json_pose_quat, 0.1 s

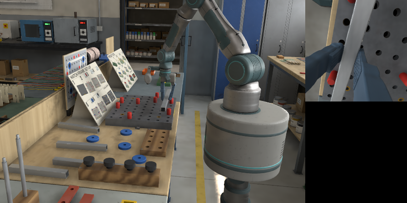R 489 -222 100, 0 0 -100, 95 30 0, 24. Base. Camera -126 1266 598, 40 -86 -31, -90 -43 2
{"arm": {"position": [0.489, -0.222, 0.100], "rotation": [0.000, 0.592, 0.806, 0.002], "gripper": 0.024}, "base": [0.000, 0.000, 0.000]}

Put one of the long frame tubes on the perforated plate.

{"arm": {"position": [0.490, -0.222, 0.091], "rotation": [0.002, 0.591, 0.807, 0.000], "gripper": 0.013}}
